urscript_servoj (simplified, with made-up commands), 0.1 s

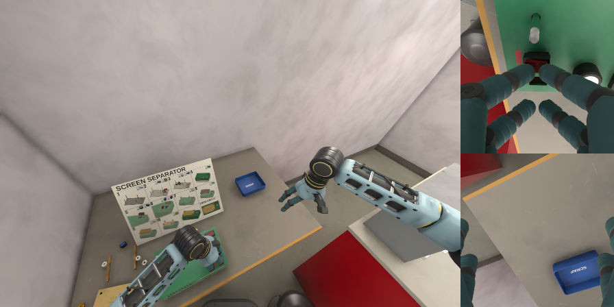R joints 47 61 -56 116 71 -94 -42, 417 -258 267, 0 0 -100, 0 100 0, 112, tips 19 -66 131, 19 66 131, -19 66 131, -19 -66 131. L joints -10 20 -38 118 17 -83 -114, 296 52 106, 9 -26 -96, 92 40 -2, 3, tips 19 9 131, 19 -10 131, -19 -9 131, -19 9 131. Torso joints 930. Base. Head 0 43. Camera 134 -1 786, 73 0 -68, 0 -100 0
right: servoj([0.8239, 1.0685, -0.9750, 2.0211, 1.2324, -1.6402, -0.7369])
right: rq_move(0)
right: set_thumb([0.019, -0.066, 0.131])
right: set_index([0.019, 0.066, 0.131])
right: set_middle([-0.019, 0.066, 0.131])
right: set_ring([-0.019, -0.066, 0.131])
left: servoj([-0.1714, 0.3478, -0.6561, 2.0572, 0.3021, -1.4556, -1.9923])
left: rq_move(249)
left: set_thumb([0.019, 0.009, 0.131])
left: set_index([0.019, -0.010, 0.131])
left: set_middle([-0.019, -0.009, 0.131])
left: set_ring([-0.019, 0.009, 0.131])
set_torso([0.930])
set_base([0.000, 0.000, 0.0000])
set_head([-0.0004, 0.7513])

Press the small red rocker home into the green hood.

left: servoj([-0.1708, 0.3510, -0.6549, 2.0646, 0.3052, -1.4591, -1.9911])
left: set_index([0.019, -0.009, 0.131])
set_base([0.000, 0.000, -0.0002])
